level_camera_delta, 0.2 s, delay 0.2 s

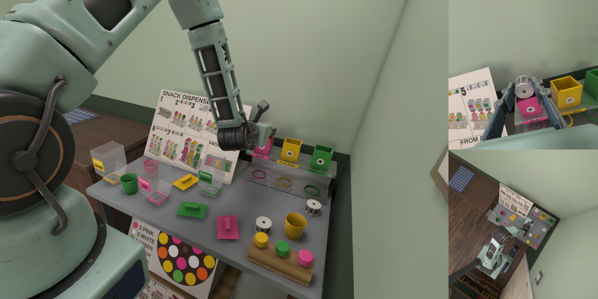R 158 294 714, 43 26 86, 89 1 -45, 42. Base. Camera 506, 2 48 88, 100 -5 0

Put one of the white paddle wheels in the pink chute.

R500509500500500500491
